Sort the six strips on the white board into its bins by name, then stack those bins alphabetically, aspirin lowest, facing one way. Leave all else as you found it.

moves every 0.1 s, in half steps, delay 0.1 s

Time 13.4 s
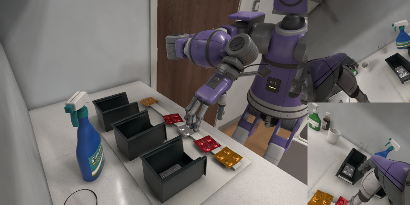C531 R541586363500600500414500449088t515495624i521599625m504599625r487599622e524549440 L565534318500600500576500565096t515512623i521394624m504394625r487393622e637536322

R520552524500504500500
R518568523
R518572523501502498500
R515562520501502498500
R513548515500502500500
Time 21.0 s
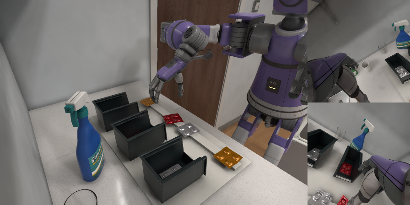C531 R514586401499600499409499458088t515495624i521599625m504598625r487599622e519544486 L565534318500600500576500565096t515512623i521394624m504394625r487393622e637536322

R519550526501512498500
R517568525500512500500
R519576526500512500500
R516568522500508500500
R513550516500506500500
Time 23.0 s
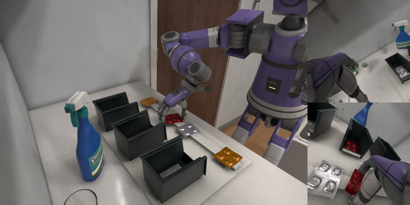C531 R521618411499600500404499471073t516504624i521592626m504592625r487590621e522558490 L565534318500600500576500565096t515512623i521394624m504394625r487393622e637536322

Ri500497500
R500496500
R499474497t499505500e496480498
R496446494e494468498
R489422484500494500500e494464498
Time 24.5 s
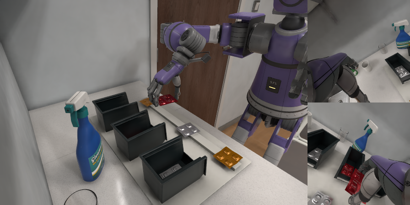C531 R511587397500600500412500452072t515504625i521591626m504591625r487591621e519545484 L565534318500600500576500565096t515512623i521394624m504394625r487393622e637536322

R465510454500480500500
R469512456500482500500
R476510465499486502500
R485506478499490502500
R492502488
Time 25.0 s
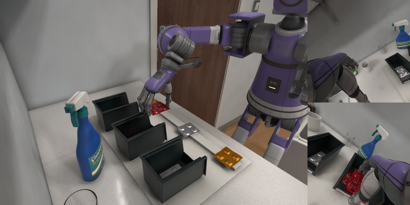C531 R503590387500600500420500439072t515504625i521591626m504591625r487591621e518547478 L565534318500600500576500565096t515512623i521394624m504394625r487393622e637536322

R498500495500498500500
R498500499
hold
hold
R492518494
R484540487
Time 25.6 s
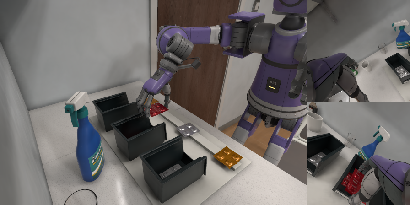C531 R503590386500600500421500438072t515504625i521591626m504591625r487591621e518547477 L565534318500600500576500565096t515512623i521394624m504394625r487393622e637536322

R476558481t501505500
R471568476
R469572476e501524477
R471568476
R474556480
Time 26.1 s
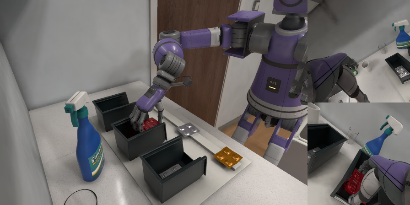C531 R496606380500600501421501438072t516504624i521591626m504591625r487591621e518553471 L565534318500600500576500565096t515512623i521394624m504394625r487393622e637536322

R480548485t500504500i500498500
R487532490t500501500i500499500r500499500
R490522493t500499500i500501500m500501500r500501500
Rt500499500m500502500r500502500
Rt500498500i500502500m500503500r500503500
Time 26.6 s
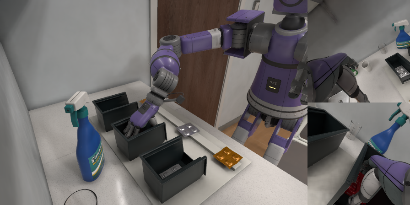C531 R491617377500600500421500438073t516503624i521592625m504591625r487591621e519558467 L565534318500600500576500565096t515512623i521394624m504394625r487393622e637536322

R500500500t500498500i500503500m500503500r500503500
Rt500494500i500505500m500504500r500505500
Ri500503500
Rt499496500
R502486501
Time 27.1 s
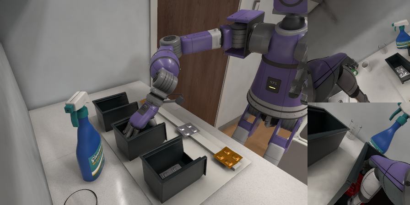C531 R491617377500600500421500438084t516498624i521597626m504596626r487597622e519558466 L565534318500600500576500565096t515512623i521394624m504394625r487393622e637536322

R504460502r501500500
R513436510
R526424520
R537416529
R544418534
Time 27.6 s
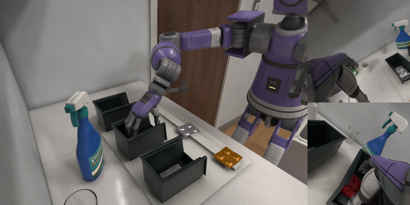C531 R494605379500600500421500438085t515496624i521597626m504597625r488597621e518553470 L565534318500600500576500565096t515512623i521394624m504394625r487393622e637536322

R553426534t500499500i500502500m500502500r500502500
R565440531501504498500
R574458526501508498500t500499500i500501500
R576476520501512498500
R570486515500510500500
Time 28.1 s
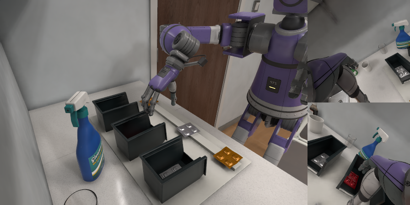C531 R509587387500600500420500440088t515495624i521599625m504599626r488599621e518546477 L565534318500600500576500565096t515512623i521394624m504394625r487393622e637536322

R557492509500508500500
R546502509501506498500e499492487
R538514508501504498500
R536532507501504498500
R534554506500504500500
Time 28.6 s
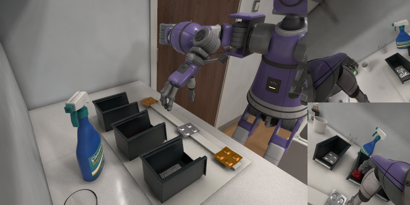C531 R524587391500600499415499447088t515495624i521598626m504599625r488599621e518544475 L565534318500600500576500565096t515512623i521394624m504394625r487393622e637536322

R530568506502504501500
R530572506501504498500
R526562505500504500500
R520548504500504500500
R514532502
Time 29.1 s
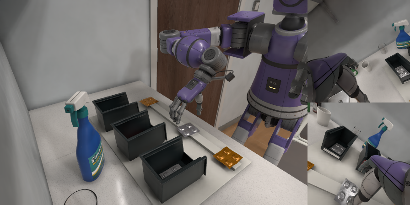C531 R532603392500600500413500450088t515495624i521598626m504599625r488599621e518553472 L565534318500600500576500565096t515512623i521394624m504394625r487393622e637536322

R508520501
R504510502
hold
hold
hold
R500524500
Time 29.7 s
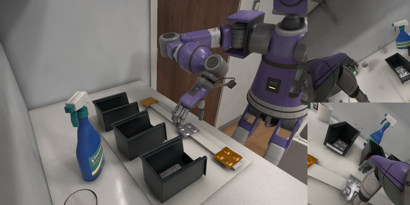C531 R534608393500600500413500451088t515495624i521598626m504599625r488599621e518556471 L565534318500600500576500565096t515512623i521394624m504394625r487393622e637536322

R500548500t500503500i500498500m500498500r500497500
R500548500t500505500i500492500m500492500r500495500
R500536500t500505500i500496500m500490500r500495500
R500520500t500505500i500496500m500495500r500495500
Rt500505500i500496500m500497500r500495500
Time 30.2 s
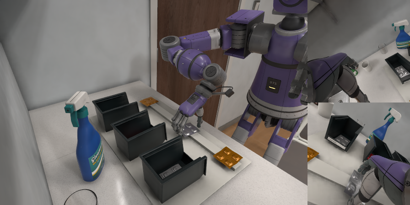C531 R534617393500600500413500451078t515500624i521592626m504592625r488595621e519560471 L565534318500600500576500565096t515512623i521394624m504394625r487393622e637536322

Ri500498500
Rt500504500i500498500m500498500r500497500
Rt500505500i500498500m500498500r500494500
Ri500497500r500499500
R500496500i500497500
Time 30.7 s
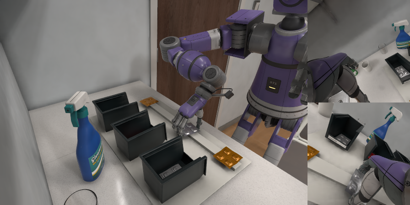C531 R534618393500600500413500451071t516503624i521590626m504589626r488590621e519561471 L565534318500600500576500565096t515512623i521394624m504394625r487393622e637536322

R498476495i500496500m500498499r500499500
R497452486i500497500r500499500
R496436468500498500500t500503500i500498500m500499500
R496430450500496500500t500502500
R495426437500496500500
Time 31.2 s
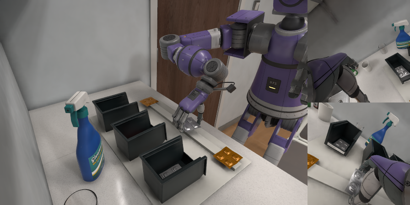C531 R534609390500600500413500450069t515504624i521590625m504586625r488588621e519557468 L565534319500600500576500565096t515512623i521394624m504394625r487393622e637536322

R494426434500496500500t500501500m500501500
R493428436i500499500
R493438440500496500500
R494460449
R493476451
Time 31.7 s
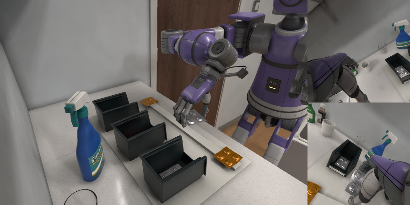C531 R532590373500600500415500447070t515504624i521590625m504587625r488588621e519547453 L565534318500600500576500565096t515512623i521394624m504394625r487393622e637536322

R495492452499498502500
R496502450
R492508442498496499500
R490512437498496499500
R493512445
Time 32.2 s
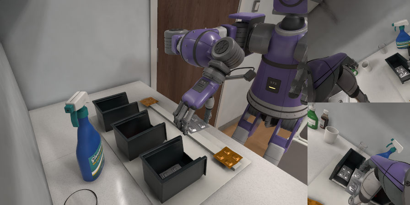C531 R530588357500600500416500445070t515504624i521590625m504588625r488588621e524546440 L565534318500600500576500565096t515512623i521394624m504394625r487393622e637536322

R497510457499498502500
R498506475
R497504486
hold
hold
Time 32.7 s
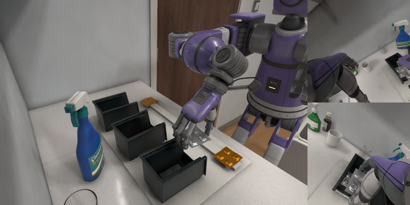C531 R530590348500600500417500444070t515504624i521590625m504588625r488588621e526546434 L565534318500600500576500565096t515512623i521394624m504394625r487393622e637536322

R500500500
hold
R498504499
R492518494
R483538488
R475556483
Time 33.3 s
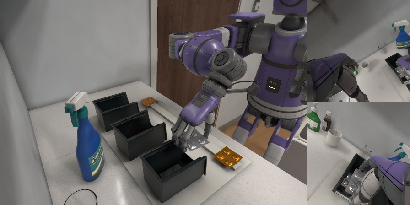C531 R528593347499600500417499444070t515504624i521590625m504588625r488588621e526547434 L565534318500600500576500565096t515512623i521394624m504394625r487393622e637536322

R468568479
R468570479
R469570480500498500500
R473558482
R478548486t500501500
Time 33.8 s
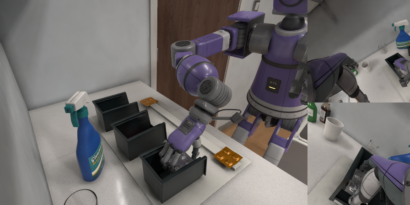C531 R520611342500600501417500444070t515504624i521590625m504588625r488588621e529555431 L565534318500600500576500565096t515512623i521394624m504394625r487393622e637536322

R485532489t500501500i500499500
R490520493t500499500i500501500r500501500
Rt500499500i500502500m500502500r500502500
R500502500t500498500i500503500m500503500r500503500
Rt500497500i500503500m500504500r500503500
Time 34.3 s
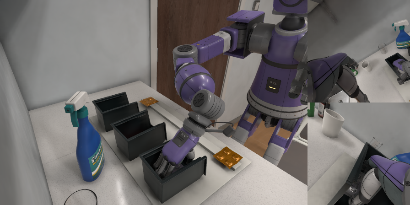C531 R517617340500600500418500443073t515503624i521592625m504588625r488590621e531559429 L565534318500600500576500565096t515512623i521394624m504394625r487393622e637536322

Rt500494500i500505500m500507500r500506500
Rm500507500r500507500
Rr500505500
hold
R502484501
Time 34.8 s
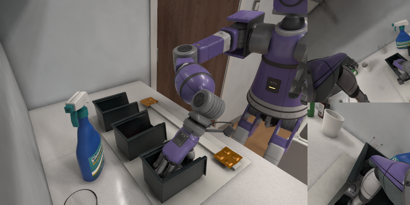C531 R517617340500600500418500443085t515496624i521597625m504597625r488597621e531559429 L565534318500600500576500565096t515512623i521394624m504394625r487393622e637536322

R504458502
R515434511
R531422520
R541414526
R547416531t500501500m500499500
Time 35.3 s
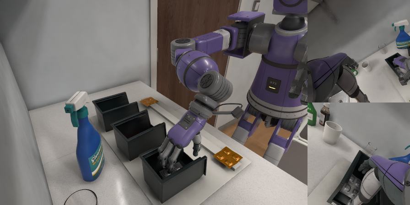C531 R522602343499600500418499443086t515496624i521597625m504597625r488597621e528553431 L565534318500600500576500565096t515512623i521394624m504394625r487393622e637536322

R558428532t500499500i500502500m500502500r500502500
R570442530
R576460526501498498500i500501500
R579476523501496498500
R570488520
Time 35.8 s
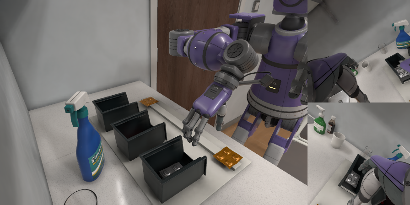C531 R539586351500600499418499443088t515495624i521599625m504599625r488599622e526544434 L565534318500600500576500565096t515512623i521394624m504394625r487393622e637536322

R556494516
R545502511501498498500
R540514509
R537534510502498501500
R535556509502498501500
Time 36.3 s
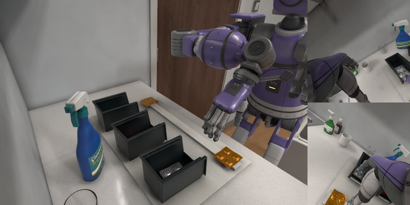C531 R553587355500600500419500441088t515495624i521598625m504599625r488599622e528544431 L565534318500600500576500565096t515512623i521394624m504394625r487393622e637536322

R532570507500498500500
R529572508
R527562507500498500500
R522546505
R514530504
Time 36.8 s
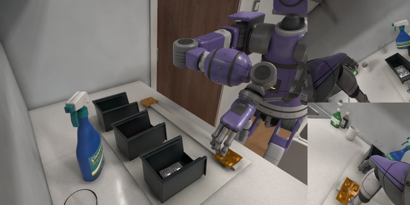C531 R561604357500600500420500440088t515495624i521598625m504599625r488599622e530553428 L565534318500600500576500565096t515512623i521394624m504394625r487393622e637536322

R506518502
R502508501
hold
hold
R500504500
R500524500
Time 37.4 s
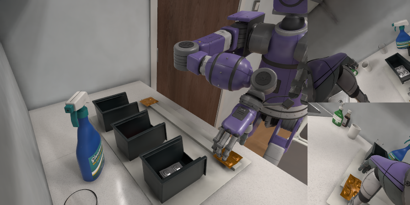C531 R562608357500600500420500440088t515495624i521598625m504599625r488599622e531555428 L565534318500600500576500565096t515512623i521394624m504394625r487393622e637536322

R499544502t500505500i500496500m500497500r500497500
R499546502t500507500i500494500m500495500r500495500
R499538502i500494500m500495500r500495500
R500520500t500506500i500494500m500495500r500495500
R500506500m500495500r500495500
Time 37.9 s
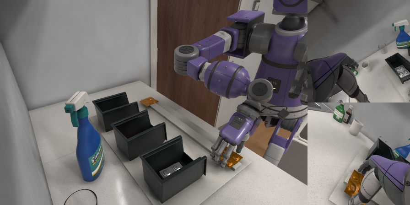C531 R562617357500600500420500440077t515502624i521593625m504595625r488595621e531560428 L565534318500600500576500565096t515512623i521394624m504394625r487393622e637536322

Ri500498500m501500500r500494500
Rt500506500i500497500m501500500r500495500
Rt500506501m500501500r500499500
Rt500507501i500496501m500499500
R499496502
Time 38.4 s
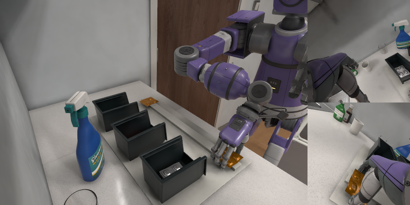C531 R562618357500600500420500440073t515503624i521590625m504592625r488590621e531560428 L565534318500600500576500565096t515512623i521394624m504394625r487393622e637536322

R496478505
R487460510t499506500i500496500
R469454521e477480534
R454458537
R435458548
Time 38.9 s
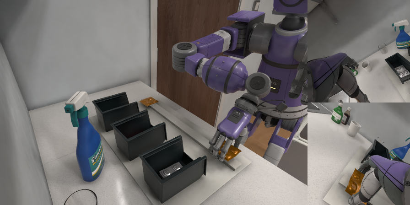C531 R559611360500600500420500440072t515504624i521590625m504592625r488591621e529557432 L565534318500600500576500565096t515512623i521394624m504394625r487393622e637536322

R429458554501502498500
R426456555
R425456557500502500500
R424454559
R424454559
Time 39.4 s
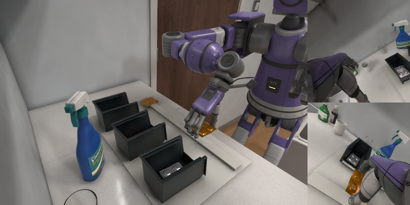C531 R540599374500600500419500441072t515504624i521590625m504592625r487591621e519549453 L565534318500600500576500565096t515512623i521394624m504394625r487393622e637536322

R425456557502502501500
R423460556
R426470555500502500500
R435480550500502500500
R448490540
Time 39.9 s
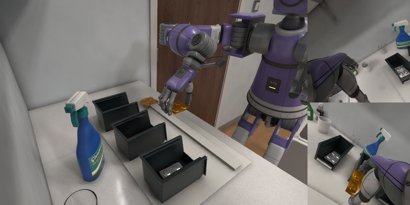C531 R518588391500600500419500442072t515504624i521590625m504592625r487591621e518544480 L565534318500600500576500565096t515512623i521394624m504394625r487393622e637536322

R458496532
R461500529
R455500533500502500500
R441504546
R427506558500502500500
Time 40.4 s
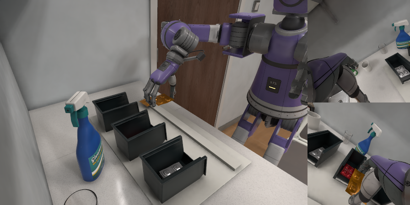C531 R507587399500600500418500442072t515504624i521590625m504592625r487591621e520544489 L565534318500600500576500565096t515512623i521394624m504394625r487393622e637536322

R421506562
R418508563500502500500
R426508555e516496538
R435508548
R451504538499502502500
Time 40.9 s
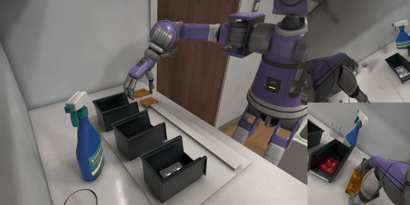C531 R486589415500600500417500444072t515504624i521590625m504592625r488591621e525544502 L565534318500600500576500565096t515512623i521394624m504394625r487393622e637536322

R466506529
R478502516
R487502510
hold
hold
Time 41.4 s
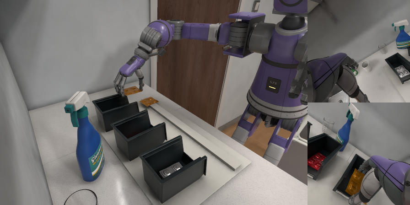C531 R477590421500600500417500444072t515504624i521590625m504592625r488591621e526545505 L565534318500600500576500565096t515512623i521394624m504394625r487393622e637536322

hold
R492520494
R481540488
R473560482
R468570478
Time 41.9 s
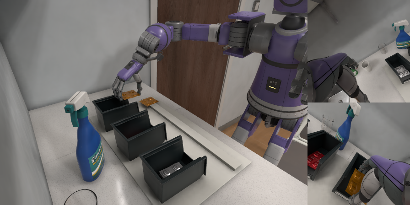C531 R474596420500600500417500444072t515504624i521590625m504592625r488591621e525546503 L565534318500600500576500565096t515512623i521394624m504394625r487393622e637536322

R468574478500500500500
R469570480
R472558484
R478548486t501504500i499498500
R485532489t500501500i500499500r500499500
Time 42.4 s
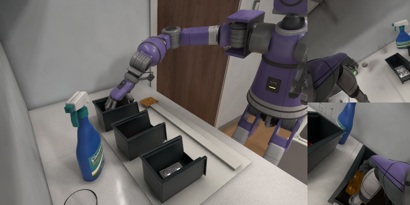C531 R466614414500600500417500444072t515504624i521590625m504592625r488591621e522552494 L565534318500600500576500565096t515512623i521394624m504394625r487393622e637536322

R492522494t500499500i500501500m500501500r500501500e495502487
R494510498m500502500r500502500
Rt500498500i500502500m500503500r500503500
Rt500498500i500503500m500503500r500503500
Rt500495500i500505500m500505500r500505500
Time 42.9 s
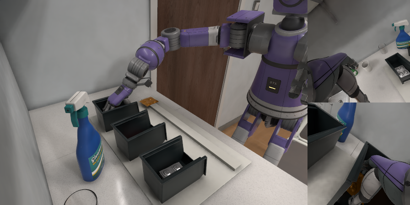C531 R464618413500600500417500444076t515502624i521592625m504594625r487594621e521553491 L565533318500600500576500565096t515512623i521394624m504394625r487393622e637536322

Rm500503500
Rr500502500
R502486501
R504462502
R514436508
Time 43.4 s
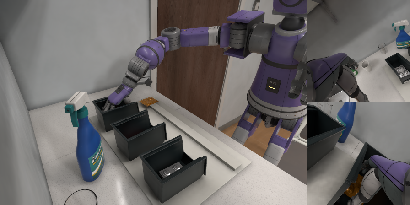C531 R465616413500600500417500444085t515497624i521597625m504597625r487598621e521553491 L565534318500600500576500565096t515512623i521394624m504394625r487393622e637536322

R529420519
R539416526
R546416531
R549424539t500498500i500502500m500501500r500501500
R549442548501496498500
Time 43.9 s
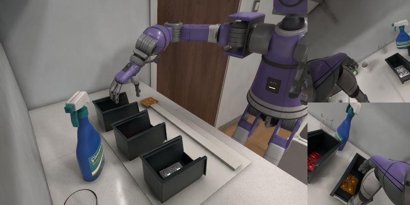C531 R475592421499600500417499444086t515497624i521597625m504597625r487598621e525545504 L565534318500600500576500565096t515512623i521394624m504394625r487393622e637536322

R550458556501494498500
R548472565501494498500r500501500
R544486560501494498500
R533494549501494498500
R525502537500494500500
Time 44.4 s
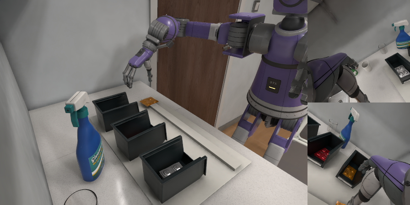C531 R486585435500600500420500440089t515495624i521599625m504598625r487599621e534544517 L565534319500600500576500565096t515512623i521394624m504394625r487393622e637536322

R523512532
R520532530501496498500
R519554528
R517570527500498500500
R517572525500498500500
